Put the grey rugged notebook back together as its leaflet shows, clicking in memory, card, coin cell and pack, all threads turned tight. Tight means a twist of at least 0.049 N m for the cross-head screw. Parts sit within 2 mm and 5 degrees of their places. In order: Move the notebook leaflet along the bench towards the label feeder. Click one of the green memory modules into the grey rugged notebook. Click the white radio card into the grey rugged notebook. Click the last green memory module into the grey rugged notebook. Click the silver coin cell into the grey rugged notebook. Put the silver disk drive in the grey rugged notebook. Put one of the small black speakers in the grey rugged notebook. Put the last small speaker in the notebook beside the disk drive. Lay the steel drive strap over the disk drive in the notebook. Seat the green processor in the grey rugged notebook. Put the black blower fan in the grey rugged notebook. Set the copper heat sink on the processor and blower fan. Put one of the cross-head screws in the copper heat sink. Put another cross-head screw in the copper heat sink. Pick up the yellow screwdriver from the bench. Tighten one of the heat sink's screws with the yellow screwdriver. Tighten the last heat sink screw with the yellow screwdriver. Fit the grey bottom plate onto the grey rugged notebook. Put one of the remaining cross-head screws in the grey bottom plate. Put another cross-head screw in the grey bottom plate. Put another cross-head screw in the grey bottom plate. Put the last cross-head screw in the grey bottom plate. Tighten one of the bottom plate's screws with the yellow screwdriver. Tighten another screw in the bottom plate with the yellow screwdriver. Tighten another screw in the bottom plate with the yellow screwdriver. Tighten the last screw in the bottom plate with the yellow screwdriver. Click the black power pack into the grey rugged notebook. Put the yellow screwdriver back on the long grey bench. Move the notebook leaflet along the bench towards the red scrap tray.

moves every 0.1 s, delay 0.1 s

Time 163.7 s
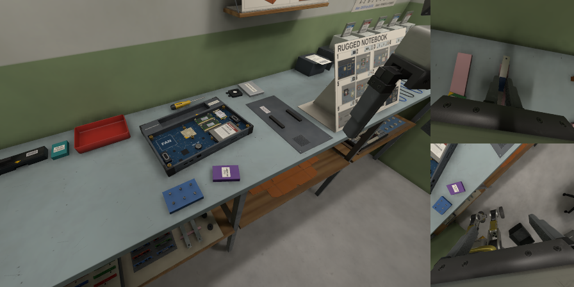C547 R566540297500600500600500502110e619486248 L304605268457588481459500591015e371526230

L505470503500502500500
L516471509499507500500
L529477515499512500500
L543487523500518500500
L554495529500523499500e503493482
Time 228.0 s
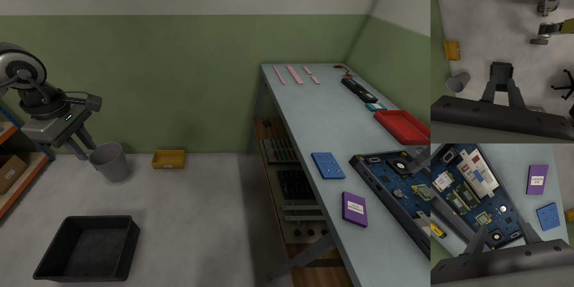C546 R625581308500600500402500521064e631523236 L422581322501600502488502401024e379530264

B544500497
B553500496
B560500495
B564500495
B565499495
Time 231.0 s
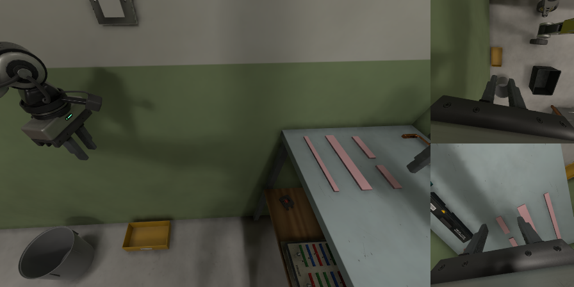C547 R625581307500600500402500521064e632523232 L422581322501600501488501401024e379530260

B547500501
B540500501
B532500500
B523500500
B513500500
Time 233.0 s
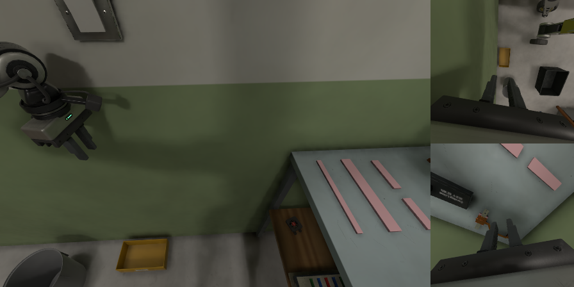C547 R663589315512598513426500567020e631527241 L422581322501600501488501401024e379530263

R535516506503513495500
R520516505502508497500
R509516502
R502515501
R500511500
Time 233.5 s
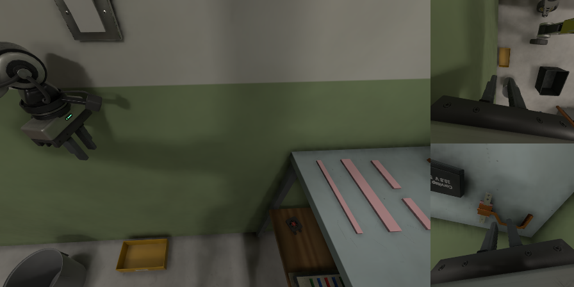C547 R680599318521597515441500581020e629534251 L422581322501600501488501401024e379530263

R500507501
hold
hold
R500500500
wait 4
R500500499
hold
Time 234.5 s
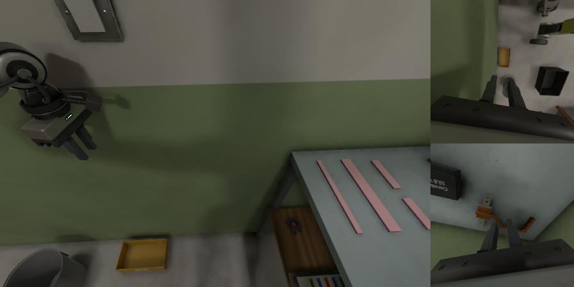C547 R680601318521597515441500581020e629535251 L422581322501600501488501401024e379530263

R500500499
hold
hold
R502500500502499498500
R505500500504496495500
R508500500507493491500
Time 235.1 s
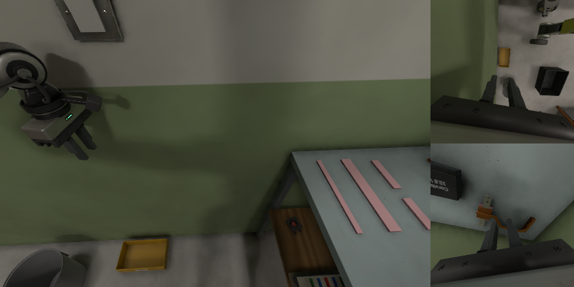C547 R680601318522596516441500581020e629534250 L422581322501600501488501401024e379530263

R510500500509491489500
R508500500508493491500
R506500500506495494500
R503501500503497497500
R501503500
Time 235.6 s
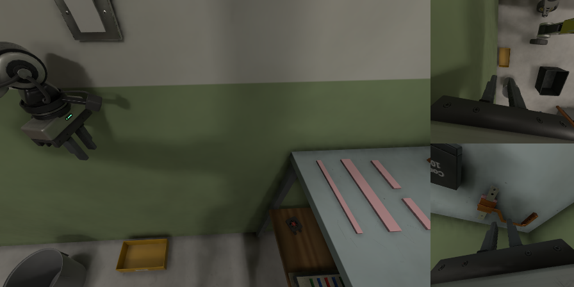C547 R684601318534589531431500573020e631529242 L422581322501600501488501401024e379530263

R500507500
R500509500
R500509500
R500508500
R500505500
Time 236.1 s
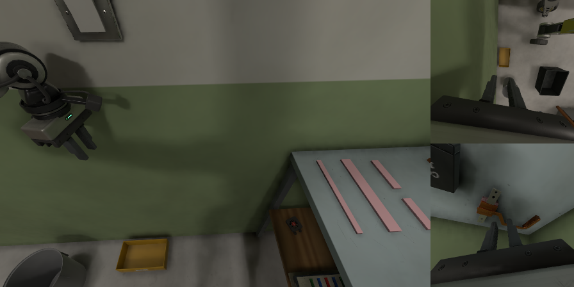C547 R685605318534588532431500572020e631531243 L422581322501600501488501401024e379530263

R500503500
hold
R500500500500500500480
hold
hold
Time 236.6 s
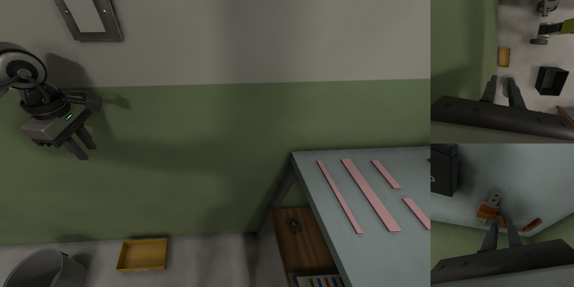C547 R685606318534588532431500572013e631531243 L422581322501600501488501401024e379530263

R500500500
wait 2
R500494500
R500486500
R499475500
R496467500500499500500
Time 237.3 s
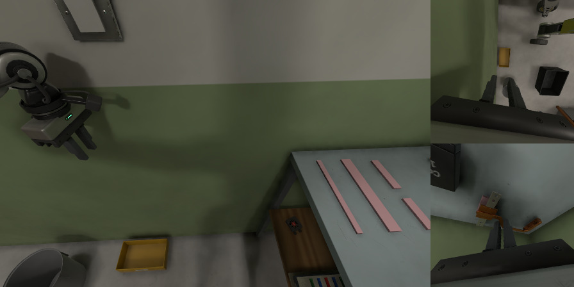C547 R685604318534588532431500572007e631530242 L422581322501600501488501401024e379530263

R485466502501495500500
R471471503500491500500
R453480505500487500500
R439488506500483501500e500486481
R432493506500480501500e499489484
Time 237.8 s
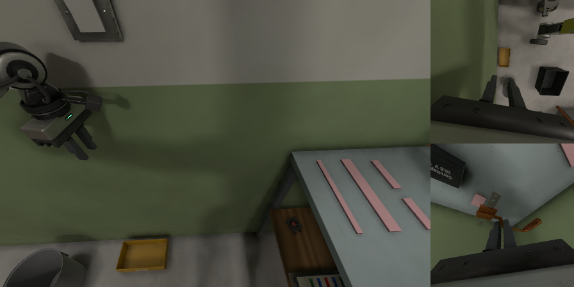C547 R672588319530588536422501563007e631521234 L422581322501600501488501401024e379530263

R429493507500479501500
R428495507500479501500
R428494506500479500500
R428494506500479500500
R428494506500479501500
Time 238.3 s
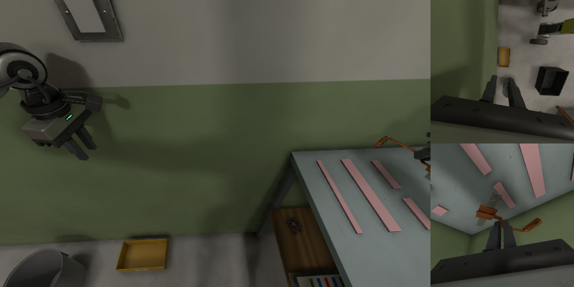C547 R631584323513588545403501526007e631517229 L422581322501600501488501401024e379530263

R428495506500480501500
R428494506500480501500
R428493506500479500500
R428494506500479500500
R428494505500479501500
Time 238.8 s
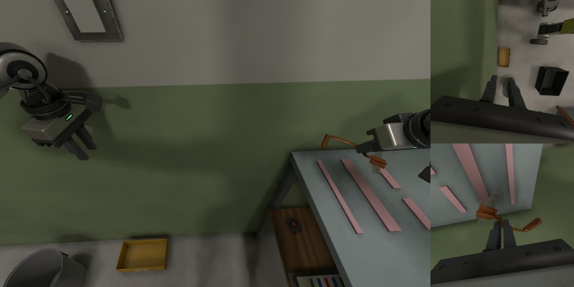C547 R596581326497588547400501492007e631523237 L422581322501600501488501401024e379530263

R429494505500480501500
R434494504500481500500e487526544
R440494504500483500500
R456495503500487501500
R472497501500492501500
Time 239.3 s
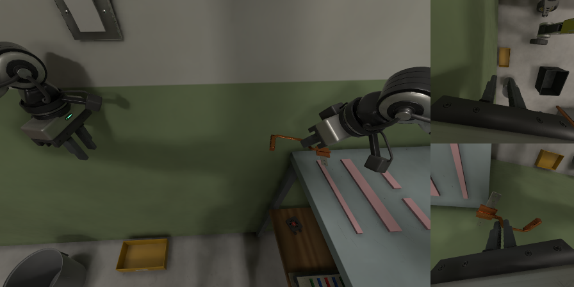C547 R560578328481588543410501457007e626537259 L422581322501600501488501401024e379530263

R487499500
hold
hold
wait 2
R500500500500499500500 B499500500
B495500499
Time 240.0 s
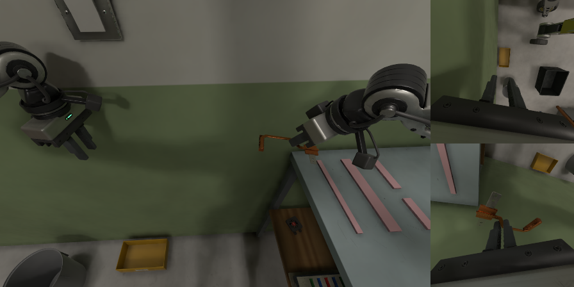C547 R552577329477588541413500451007e623540264 L422581322501600501488501401024e379530263

B489500496
B481500493
B473500490
B466500488
B459501485
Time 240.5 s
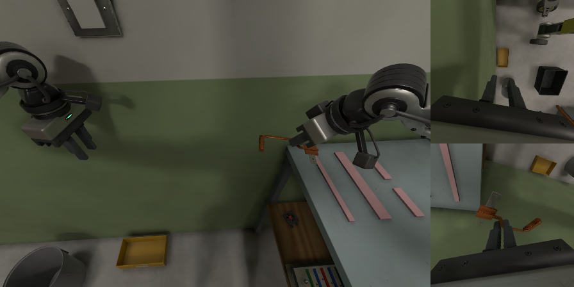C547 R552578328477588541413500450007e623540264 L422581322501600501488501401024e379530263

B453501483
B447501481
B442501479
R501499499 B437501477
B434502476
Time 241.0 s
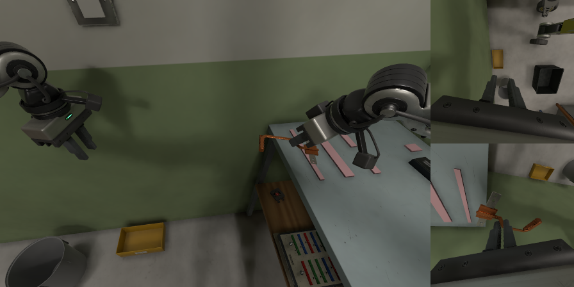C547 R552578328477588541413500450007e623540260 L422581322501600501488501401024e380530261

B432502475
L500500500 B430502474
B428501474
B428502474
B429502474
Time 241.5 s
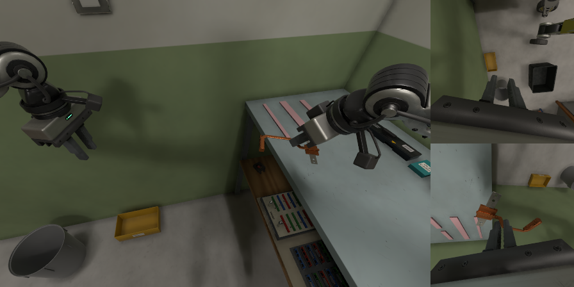C547 R553577328477588541413500450007e624540259 L422581322501600501488501401024e380530260

B431502474
B433501475
B437501477
B441501479
B446501480
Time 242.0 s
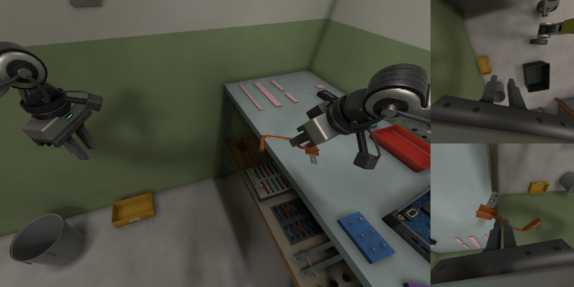C546 R552577328477588541413500450007e623540264 L422581322501600501488501401024e379530264

B451501482
R499500501 B457501485
B464500487
B471500489
B479500492
